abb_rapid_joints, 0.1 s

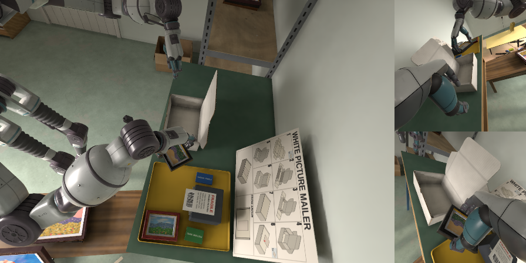R joints 60 29 -26 109 49 -87 -1, 724 -116 973, 0 1 -100, 76 65 1, 89, tips 21 5 154, 30 114 155, 6 114 154. L joints 54 53 -21 113 83 -77 -24, 646 256 1007, 4 -8 -100, -49 87 -9, 33, tips 22 -21 153, 22 -94 154, 8 -54 92. Torso joints 480. Base. Camera 776 -448 1692, 3 51 -86, 98 14 12
T_ROB_R: MoveAbsJ [59.8,28.7,-26.4,108.6,48.9,-87.5,-0.6], vmax, fine, tool0;
T_ROB_R: g_MoveTo 89.1;
T_ROB_R: Set_thumb [21.3,4.8,153.7];
T_ROB_R: Set_index [29.7,114.1,155.4];
T_ROB_R: Set_middle [5.7,114.5,154.4];
T_ROB_L: MoveAbsJ [53.9,52.8,-20.8,113.0,82.7,-76.7,-24.5], vmax, fine, tool0;
T_ROB_L: g_MoveTo 32.5;
T_ROB_L: Set_thumb [21.7,-21.5,152.9];
T_ROB_L: Set_index [21.7,-94.5,154.2];
T_ROB_L: Set_middle [8.4,-54.4,92.4];
Set_torso [479.8];
Set_base [0.0,0.0,0.0];

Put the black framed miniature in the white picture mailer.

T_ROB_R: MoveAbsJ [61.4,27.1,-28.2,106.5,54.4,-87.1,-8.1], vmax, fine, tool0;
T_ROB_R: g_MoveTo 74.5;
T_ROB_R: Set_thumb [21.8,31.7,152.2];
T_ROB_R: Set_index [29.5,98.1,155.9];
T_ROB_R: Set_middle [5.8,104.2,154.1];
T_ROB_L: MoveAbsJ [53.8,52.8,-20.7,112.9,82.7,-76.7,-24.5], vmax, fine, tool0;
T_ROB_L: g_MoveTo 32.4;
T_ROB_L: Set_thumb [20.8,-21.2,152.9];
T_ROB_L: Set_index [21.6,-94.2,154.2];
T_ROB_L: Set_middle [8.4,-54.4,92.5];
Set_base [-0.1,0.1,0.0];
